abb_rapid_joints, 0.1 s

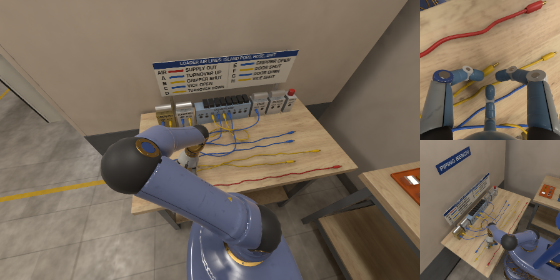R joints -72 48 -66 131 -100 -66 95, 371 188 31, -6 36 -93, 81 57 17, 24, tips 0 -20 133, 17 9 132, -17 10 133. Torso joints 542. Base. Head -12 52. Camera 11 137 709, 60 -13 -79, -21 -98 0
MoveAbsJ [-71.8,47.6,-66.5,130.8,-100.1,-65.5,94.9], vmax, fine, tool0;
g_MoveTo 23.6;
Set_thumb [0.0,-20.2,132.8];
Set_index [16.7,9.5,132.3];
Set_middle [-17.3,10.1,132.7];
Set_torso [542.0];
Set_base [0.0,0.0,0.0];
Set_head [-12.0,51.9];

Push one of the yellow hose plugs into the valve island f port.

MoveAbsJ [-75.9,50.0,-64.9,132.8,-96.4,-61.8,96.1], vmax, fine, tool0;
g_MoveTo 23.3;
Set_index [16.3,9.1,131.6];
Set_middle [-17.3,10.1,132.6];
Set_torso [543.0];
Set_base [0.1,-0.2,0.0];
